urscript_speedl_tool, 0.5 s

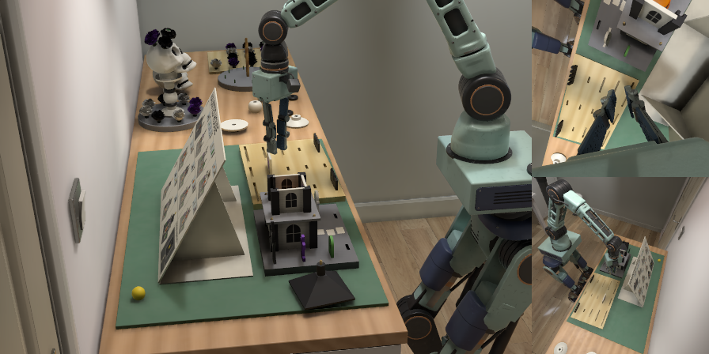R -1 745 1736, -1 100 -1, -70 -1 -71, 22. Base. Camera 918, -2 43 90, 100 4 0

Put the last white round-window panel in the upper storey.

speedl(in_tool([-0.140, -0.107, 0.045, 0.01, 0.00, 0.69]), a=5)
rq_move(214)
set_base([0.000, 0.000, 0.000])
